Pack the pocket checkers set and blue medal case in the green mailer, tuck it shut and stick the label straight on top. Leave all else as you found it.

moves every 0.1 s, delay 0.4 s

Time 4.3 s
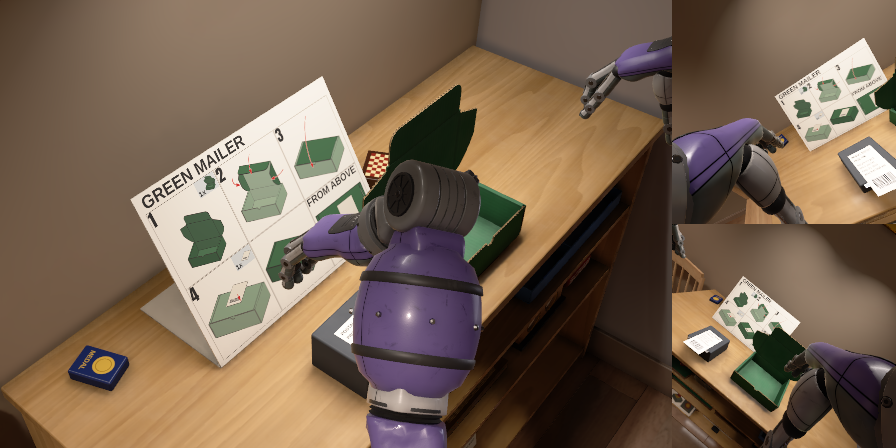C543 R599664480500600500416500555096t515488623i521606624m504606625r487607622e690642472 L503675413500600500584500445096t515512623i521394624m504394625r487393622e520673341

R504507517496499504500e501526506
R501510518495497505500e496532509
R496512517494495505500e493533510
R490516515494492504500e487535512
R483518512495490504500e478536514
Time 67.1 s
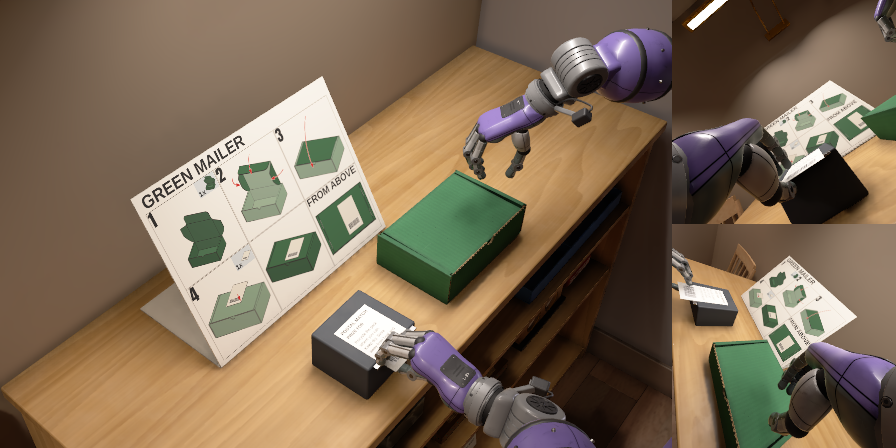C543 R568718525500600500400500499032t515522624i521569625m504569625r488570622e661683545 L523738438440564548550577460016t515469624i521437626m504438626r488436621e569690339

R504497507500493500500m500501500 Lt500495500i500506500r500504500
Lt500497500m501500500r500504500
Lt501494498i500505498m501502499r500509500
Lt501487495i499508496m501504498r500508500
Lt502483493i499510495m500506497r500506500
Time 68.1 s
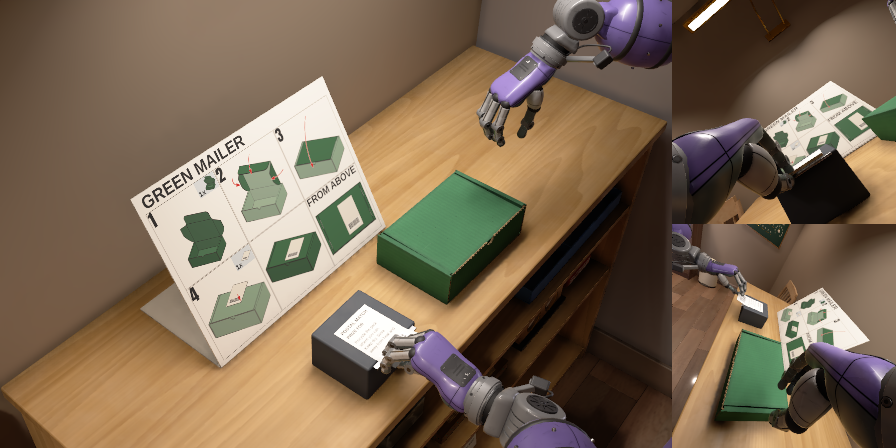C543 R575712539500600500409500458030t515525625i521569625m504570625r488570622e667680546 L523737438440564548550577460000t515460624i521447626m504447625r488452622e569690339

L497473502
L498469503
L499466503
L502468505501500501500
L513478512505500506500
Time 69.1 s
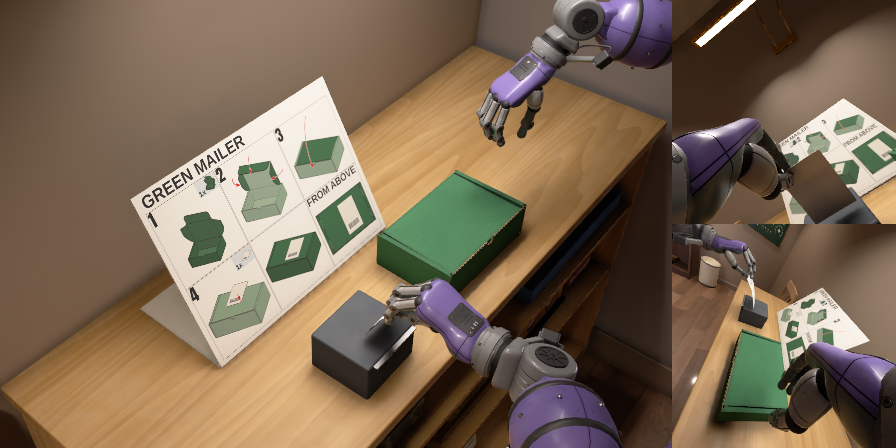C543 R575712539500600500409500458030t515525625i521569625m504570625r488570622e667679546 L525715443437559550546581463000t515459623i521449625m505448625r488453622e569682337

L518502546
L518503547500501500500
L517502548e497527548
L517502548e499523550
L517502547e502520550
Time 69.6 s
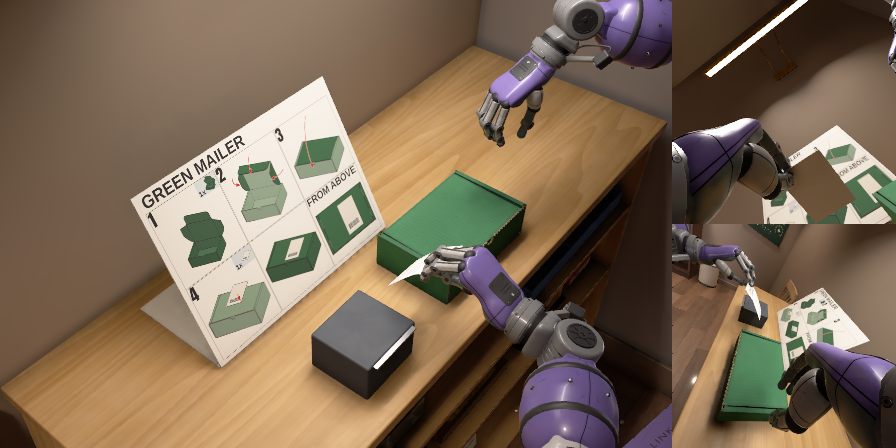C543 R575712539500600500409500459030t515525625i521569625m504570625r488570622e667679546 L537714463431545557535589472000t515459623i521449626m505448625r488453622e565702352

L518503547e505518549
L517502547500501500500
L517502547
L517503548e511508548
L516502544
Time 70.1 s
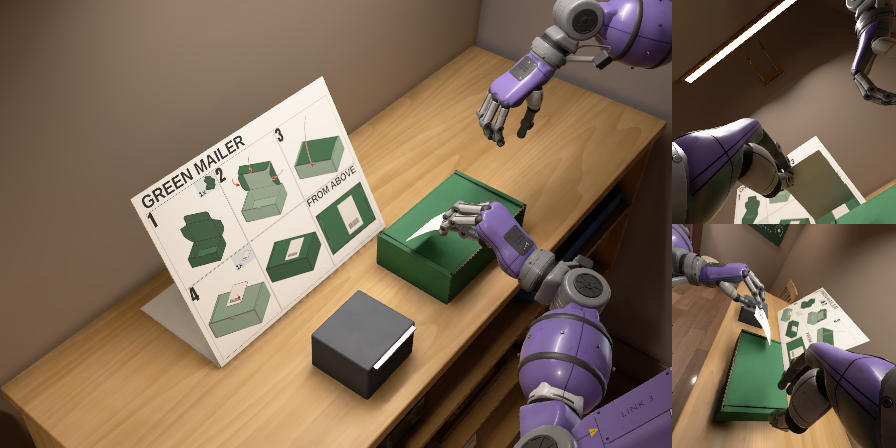C543 R575712539500600500409500459030t515525625i521569625m504570625r488570622e667679546 L546715488431545557535589471000t515459624i521448626m505448625r488453622e565717378

L510501527499501500500
Lt502490496i499510495m500506496
L500500500
hold
L500502500
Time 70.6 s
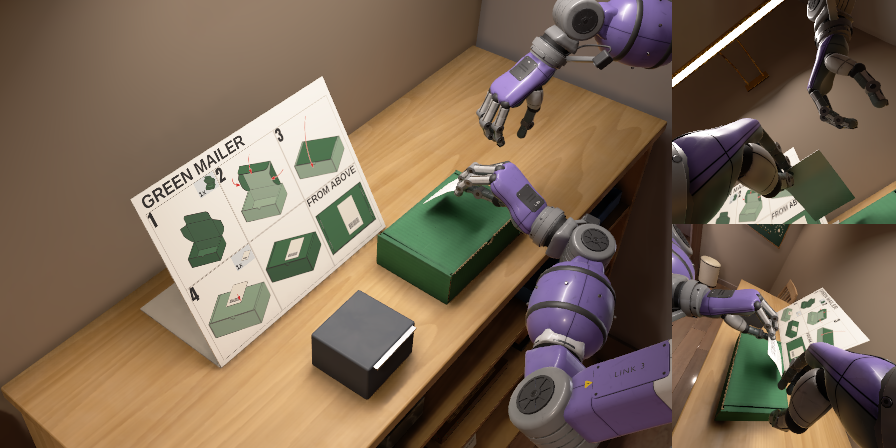C543 R575712539500600500409500459030t515525625i521569625m504570625r488570622e667679546 L555716512432545558534589471000t515459624i521448626m505448625r488453622e571723404

L498508502501498499500
R497502499 L496515504502497499500
R485508494500496500500 L497515504501497499500
R472515489500492500500 L499513501
R465518486500491500500 L502512498499499498500
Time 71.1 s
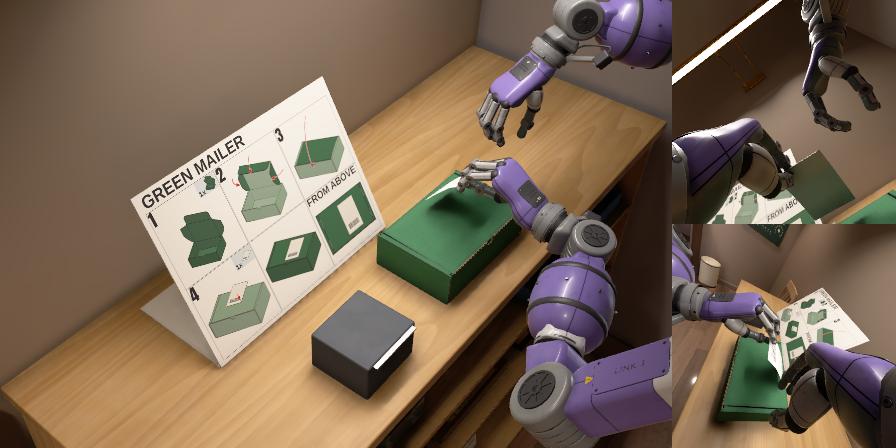C543 R575712539500600500409500458030t515525625i521569625m504570625r488570622e667679546 L555717513432545558534589470000t516459623i522448625m505448625r488453622e571723406

R464519485500491500500 L504512496
R464519485501490500500 L506511495498500497500e501502497
R465519486501490500500 L506512495497500497500e500501496
R468519487501492500500 L505512495497500497500
R473521489500493501500 L505513496498500497500
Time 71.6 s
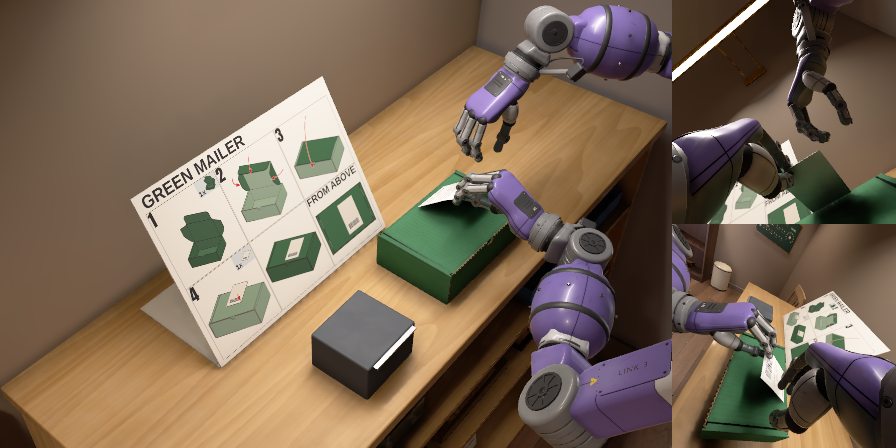C543 R563718535500600499414500449030t515525625i521569625m504570625r488570622e656682543 L555724513431547555538588472000t516459623i522448625m505448625r488453622e575725407

R484523494500496501500 L504513497498500497500
R493525498 L503512498498500498500
R498522500 L502508498
R500518500
R500513500
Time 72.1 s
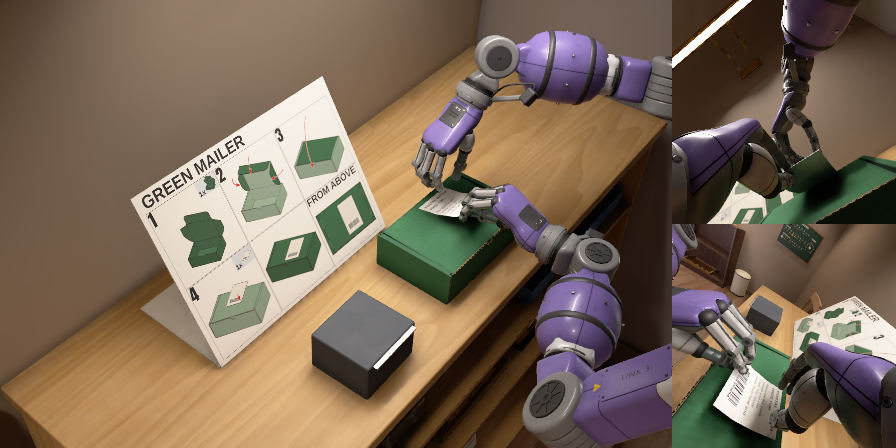C543 R547729528500600499423500436030t515525625i521569625m504570625r488570622e636685533 L558731511434552553542585469000t516459623i522448625m505448625r488453622e576727405

R500509500 L500500500t501492497i499507497m500505497
R501508500 Lt500497499i499502499m500502499
Rt499500499 Lt500501500i500499500m500499500r500499500
Rt499501499 Lt500501500i500499500m500498500r500498500
Lt500502500i500498500m500498500r500497500
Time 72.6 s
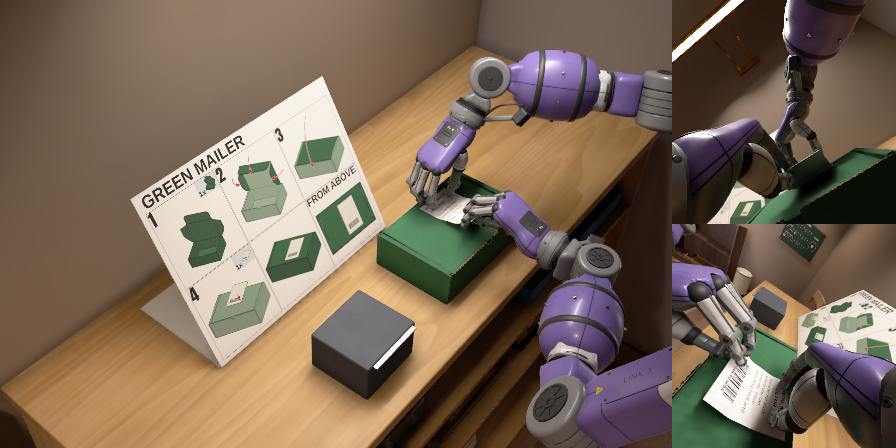C543 R546737528500600500423500436031t516524625i521569625m504570625r488570622e634689530 L558733510434554552543584468000t516459623i522448625m505448625r488453622e577728405

Rm499500501 Lt500502500i500498500m500497500r500497500
Rt500503500i500499500 Lt500507500i500493500m500493500r500493500
Rt500508499i500496499m500499500 Lt499509500i500493500m500493500r500493500
R501507501 Lt499509501m500495501r500492500
Lt499507501r500493500
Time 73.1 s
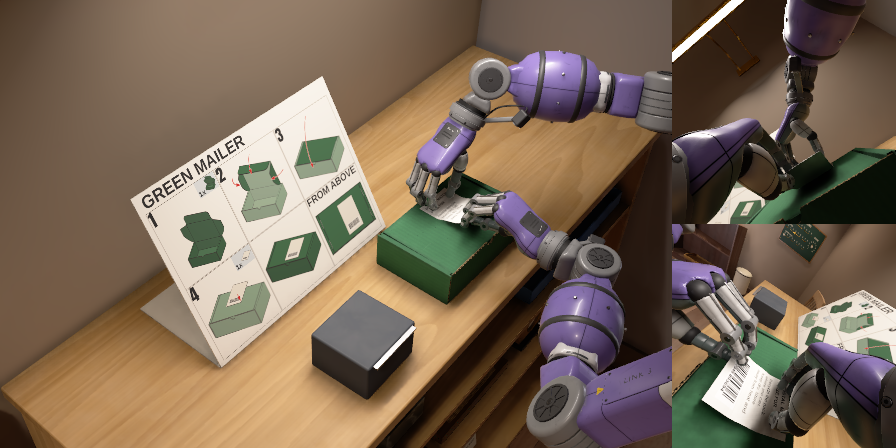C543 R546738528499600500423499436031t515523624i521569625m504569625r488570622e634689530 L558734510434554552543584468000t516461623i522446625m505446625r488450621e577728405

Rt500505499i500500501m500499500 L500500500t499504501r500495500
Rt500503499i500501500 L502500498
Rt500502500i500502501 L504500496
L506500495t498499500m499499500
Rt499500501m500501501 L507500494
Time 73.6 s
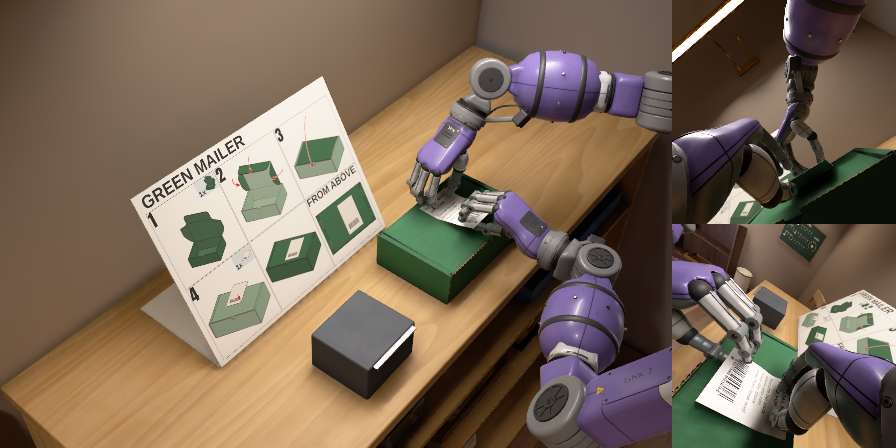C543 R546738528500600500423500436026t515526624i521565624m504569625r488570622e634689530 L558734510434554552543584468018t515472624i522439625m505439625r488440621e577728405

Ri500503500 L508500494t497499499
L508500493t497499499
Rt498498500 L507500493t500497500e499501496
Re501499501 L506501494t501497500
L504500497
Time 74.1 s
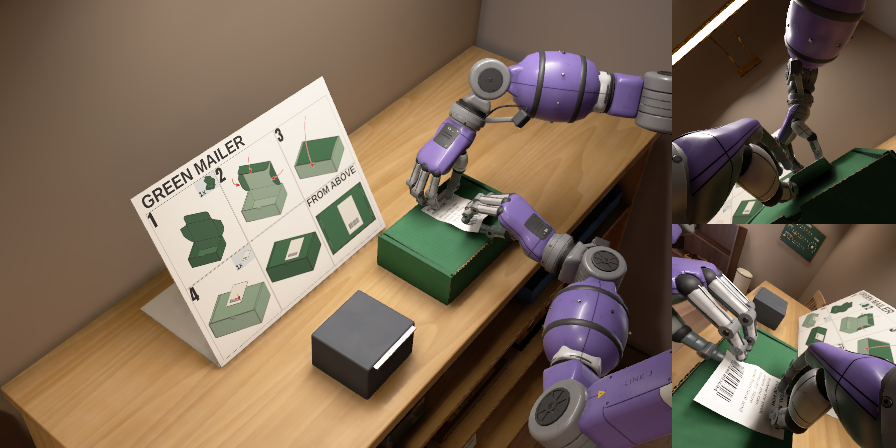C543 R546738527500600500423499436024t517527624i521565625m504568625r488570622e634689530 L560734509434554553543584468018t515472625i522439625m504438625r488438621e578729403

hold
hold
hold
hold
Rt498498501
